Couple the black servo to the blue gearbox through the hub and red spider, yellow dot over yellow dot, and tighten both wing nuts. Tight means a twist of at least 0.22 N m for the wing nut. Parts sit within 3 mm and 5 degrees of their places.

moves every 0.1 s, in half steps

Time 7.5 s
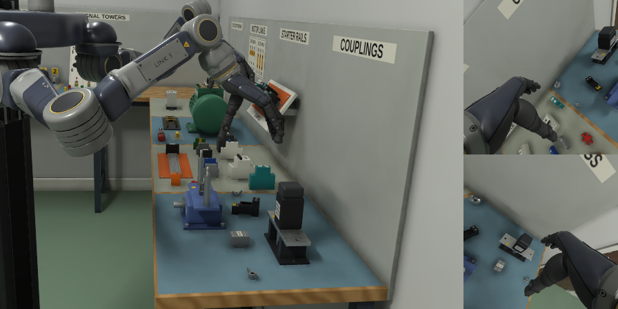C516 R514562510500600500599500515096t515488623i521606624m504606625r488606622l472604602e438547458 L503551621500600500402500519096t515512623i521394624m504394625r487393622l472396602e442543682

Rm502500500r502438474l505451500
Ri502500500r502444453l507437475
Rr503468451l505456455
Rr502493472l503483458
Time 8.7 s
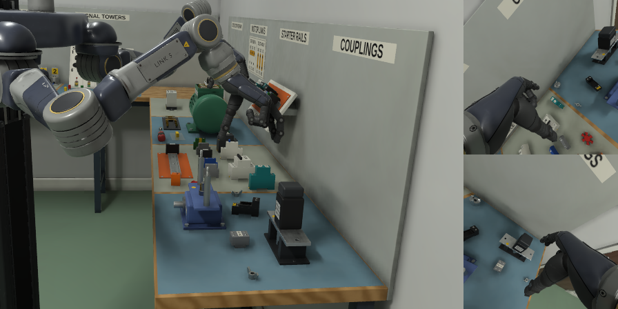C516 R514562510500600500599500515096t515488623i524605624m506606625r490541567l479539560e438547458 L503551621500600500402500519074t515512623i516395624m505452594r489453598l476445602e442543682

Ll503517458
Lm501502493r500501491l500501480
Lm500501495r501500497l501500496
L506508497500494500500t500493501i500507501r500499495l501499498
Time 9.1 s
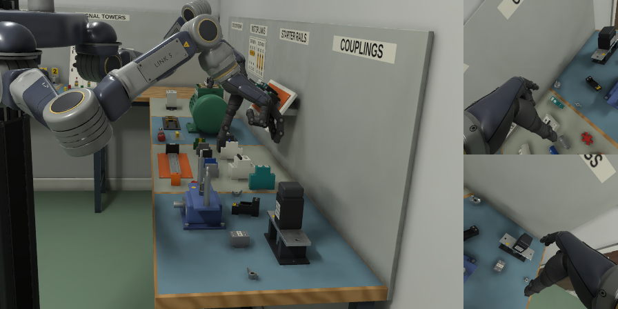C516 R514562510500600500599500515096t515488623i524605624m506606625r490541567l479539560e438547458 L503551621500600500402500519072t515512623i516395624m506457576r490461570l478462562e442543682

L521528493500484500500t500488501i500511501r500499496
L540550489500472500500t500487501i500512501l500499498
L556568485500462500500t500487500i500513500
L565578482500456498500t500494500i500503500
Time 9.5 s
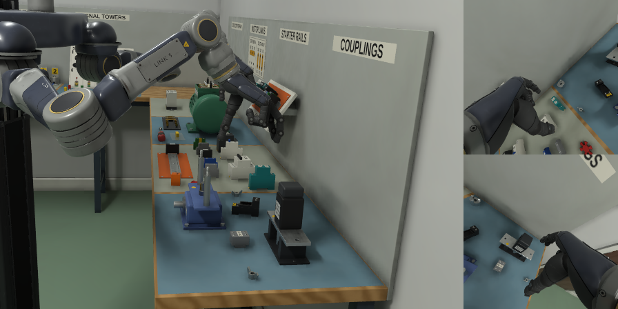C516 R514562510500600500599500515096t515488623i524605624m506606625r490541567l479539560e438547458 L511562619499600500400499500050t515498624i516409625m506457574r490460567l479461560e447546679

L565582482500454498500t500491500i500510500m500500499r500500499l500500499e549514464
L565582482500454498500t500496500i500503500m500499500l500501500e554512455
L567582482500454498500t500492500i500509500l500500499e557522445
L567582482500454498500t501480498i501518498m500500497r500500497l500500498e558526437
